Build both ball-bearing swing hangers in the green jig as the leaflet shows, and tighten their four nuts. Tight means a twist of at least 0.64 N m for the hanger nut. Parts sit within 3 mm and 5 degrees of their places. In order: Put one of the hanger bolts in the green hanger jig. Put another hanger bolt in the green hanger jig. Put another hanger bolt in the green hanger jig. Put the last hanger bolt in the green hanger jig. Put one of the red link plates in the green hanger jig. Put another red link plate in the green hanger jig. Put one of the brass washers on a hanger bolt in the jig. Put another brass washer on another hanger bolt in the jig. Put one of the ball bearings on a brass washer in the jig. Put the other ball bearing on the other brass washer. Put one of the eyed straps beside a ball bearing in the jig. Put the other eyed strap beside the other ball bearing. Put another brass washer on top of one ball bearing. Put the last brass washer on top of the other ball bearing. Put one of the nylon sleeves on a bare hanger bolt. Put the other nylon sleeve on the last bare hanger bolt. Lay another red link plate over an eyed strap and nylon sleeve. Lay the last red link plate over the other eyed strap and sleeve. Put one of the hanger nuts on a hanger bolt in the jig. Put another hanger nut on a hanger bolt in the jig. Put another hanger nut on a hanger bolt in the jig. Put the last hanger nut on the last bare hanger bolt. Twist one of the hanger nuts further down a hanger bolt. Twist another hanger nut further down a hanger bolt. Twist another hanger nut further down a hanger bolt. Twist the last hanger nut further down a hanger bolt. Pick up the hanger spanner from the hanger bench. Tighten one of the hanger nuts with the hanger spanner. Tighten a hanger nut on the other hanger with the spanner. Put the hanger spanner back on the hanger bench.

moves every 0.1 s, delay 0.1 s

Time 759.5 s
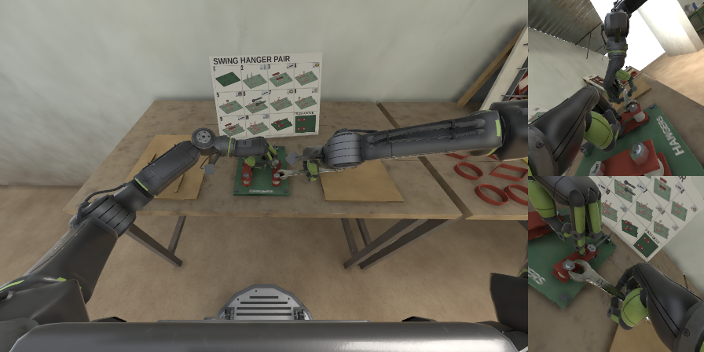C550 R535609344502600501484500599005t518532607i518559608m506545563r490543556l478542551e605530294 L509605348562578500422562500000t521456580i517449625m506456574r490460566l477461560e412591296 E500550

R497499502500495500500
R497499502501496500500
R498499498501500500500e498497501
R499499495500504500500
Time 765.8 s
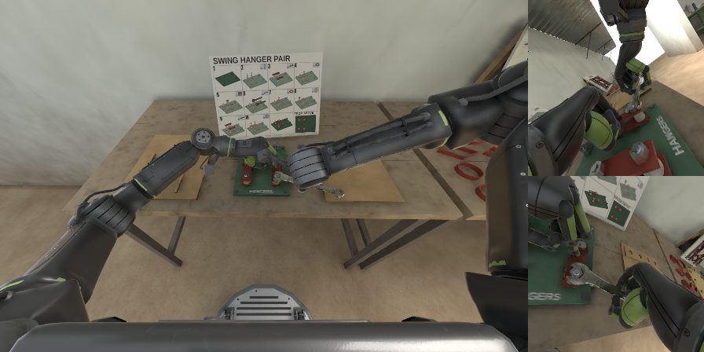C550 R531608330503600500545499589002t517536606i518562608m506545563r490543556l478542551e588528304 L509605348562578499422562500000t521456580i517449625m506456574r490460566l477461560e411591295 E500550

R498500491499503500500
R497500490499505500500
hold
R499501492500501500500
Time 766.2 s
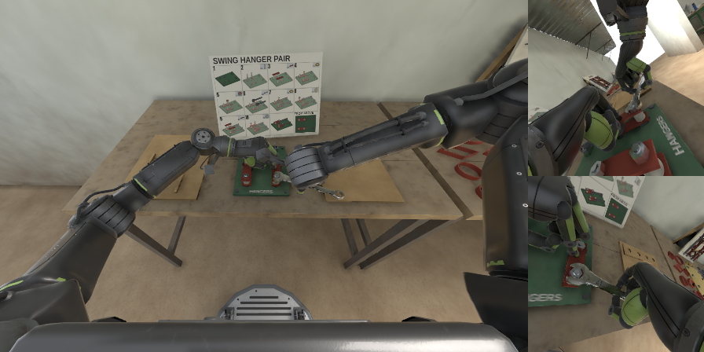C550 R530608329503600499549499587002t517536606i518562608m506545563r490543556l478542551e587528305 L509605348562578499422562500000t521456580i517449625m506456574r490460566l477461560e411591295 E500550

hold
hold
R498500491499503500500
R497500490499505500500
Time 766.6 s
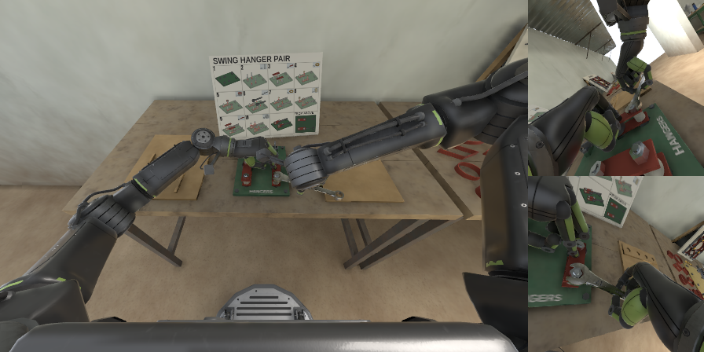C550 R530608328503600499552499585002t517536606i518562608m506545563r490543556l478542551e586528305 L509605348562578499422562500000t521456580i517449625m506456574r490460566l477461560e411591295 E500550

R497501491
hold
R498500493499500500500
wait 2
R496500490500505500500
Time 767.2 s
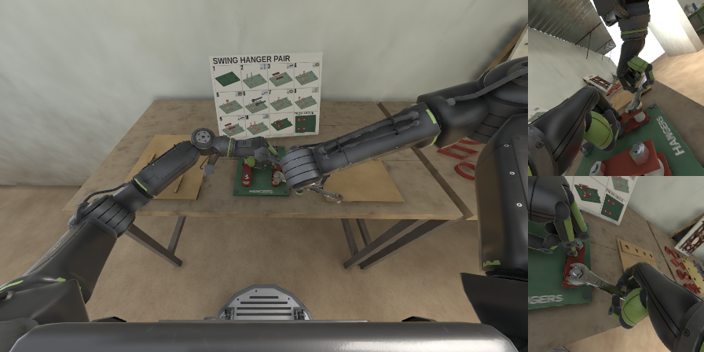C550 R530608328503600499554499584002t517536606i518562608m506545563r490543556l478542551e585528306 L509605348562578499422562500000t521456580i517450625m506456574r490460566l477461560e411591295 E500550

R494500487500510500500
R495500489499507500500t504519487i506475484
hold
R498501493
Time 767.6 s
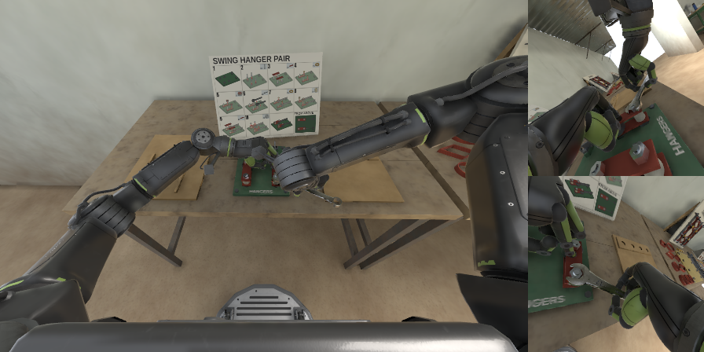C550 R529608326503600499562499579002t517536605i518562608m506545563r490543556l478542551e582529307 L509605348562578499422562500000t521456580i517450625m506456574r490460566l477461560e411591295 E500550

hold
Rt503517490i504482488
Rt503517489i504482487
R500499498501498501500
